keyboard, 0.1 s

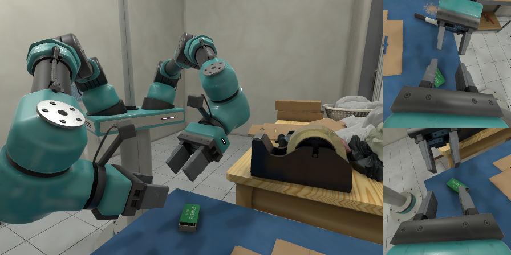R -77 199 370, 71 40 59, 64 1 -77, 48. L -21 173 412, -60 57 -57, -69 1 73, 41. Camera 979, 0 21 98, 100 1 0

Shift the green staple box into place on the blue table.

L> d2 f4 s2 q3 z19
